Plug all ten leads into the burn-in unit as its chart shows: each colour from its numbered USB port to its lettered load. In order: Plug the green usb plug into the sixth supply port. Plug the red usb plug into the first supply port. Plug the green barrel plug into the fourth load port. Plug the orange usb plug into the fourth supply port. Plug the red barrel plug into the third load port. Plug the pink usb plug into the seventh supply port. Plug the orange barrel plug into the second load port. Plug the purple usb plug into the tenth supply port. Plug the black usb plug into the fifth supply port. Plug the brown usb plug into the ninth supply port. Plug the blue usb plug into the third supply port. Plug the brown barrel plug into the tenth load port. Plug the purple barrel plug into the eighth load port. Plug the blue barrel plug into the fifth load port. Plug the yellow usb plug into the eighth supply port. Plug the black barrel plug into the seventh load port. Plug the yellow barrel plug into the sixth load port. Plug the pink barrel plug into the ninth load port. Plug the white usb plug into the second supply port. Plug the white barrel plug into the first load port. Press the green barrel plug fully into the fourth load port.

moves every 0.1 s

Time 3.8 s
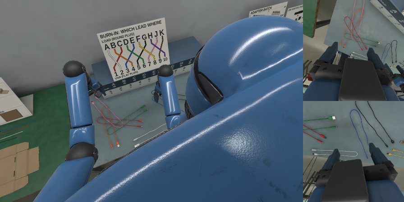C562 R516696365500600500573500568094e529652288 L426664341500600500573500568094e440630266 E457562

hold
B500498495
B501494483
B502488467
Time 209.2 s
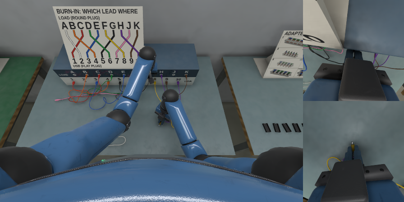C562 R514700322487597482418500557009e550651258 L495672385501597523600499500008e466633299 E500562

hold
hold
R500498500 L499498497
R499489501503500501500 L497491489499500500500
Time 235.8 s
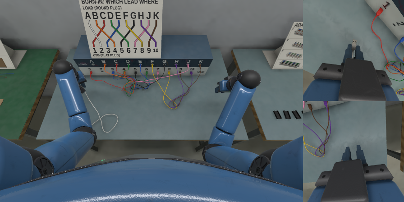C562 R591663355500593538600500500020e563649269 L397676373490596526590498544013e431642286 E500562

L519509547505525502500
L522513542506524503500
L524516536506521503500
L525517528504515502500
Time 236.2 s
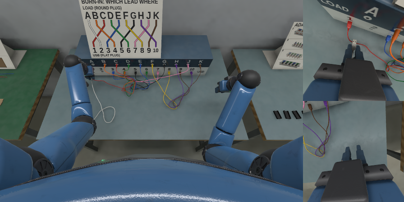C562 R591663355500593538600500500020e563649269 L406682391497594535600499509013e431637295 E500562

L523517521503509501500
L519516513
L514513508
L508507503
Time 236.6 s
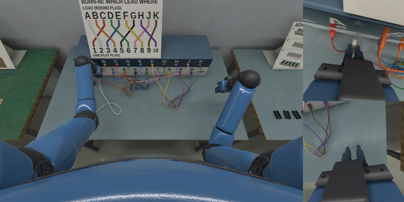C562 R591663355500593538600500500020e563649269 L414689398500593538600500501013e433635299 E500562

L503502500500500500500
hold
hold
L500500500
L500500502
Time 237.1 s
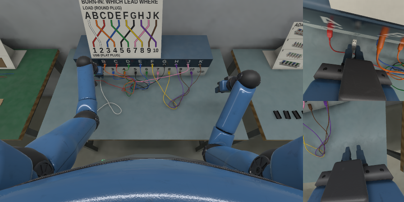C562 R591663355500593538600500500020e563649269 L415689399500593538600500501013e434635299 E500562

L500500505
L501499506
L501499505
L501500504
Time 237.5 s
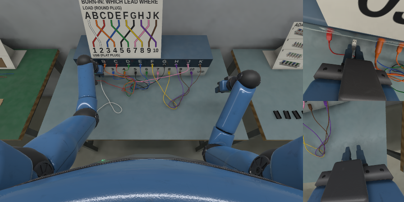C562 R591663355500593538600500500020e563649269 L415689401500593538600500501013e433634301 E500562

L500500505
L500499505
L500499505
L500500505
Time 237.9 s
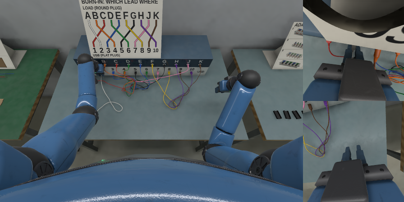C562 R591663355500593538600500500020e563649270 L415689403500593537600500501013e433632303 E500562

L500500505
L500500506500501500500
L500500507
L500500508
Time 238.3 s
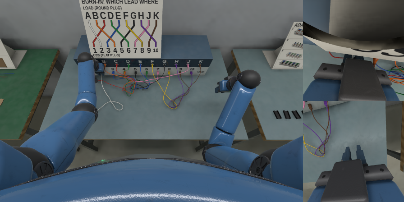C562 R591663355500593538600500500020e563649270 L415689405500593536600500500013e433630306 E500562

L500500509
L499500510
L500500509
L500500506
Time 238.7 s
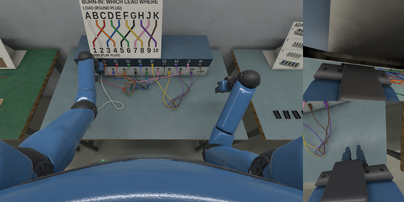C562 R591663355500593538600500500020e563649270 L415689406500593536600500500013e432629308 E500562

L500500503
L500500501
L500500499
L500500498
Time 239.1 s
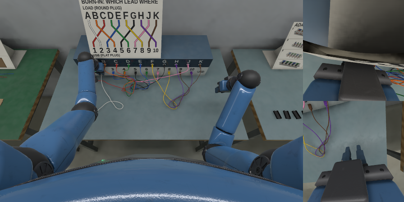C562 R591663355500593538600500500020e563649269 L415689405500593537600500500013e433630305 E500562

L500500498
hold
hold
L501500498499500499514
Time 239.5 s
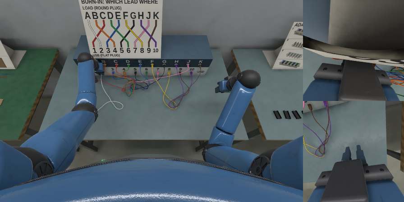C562 R591663355500593538600500500020e563649269 L415689405500593538600500500013e433630305 E500562

L500500498499500499513
hold
hold
L497496497500500500495
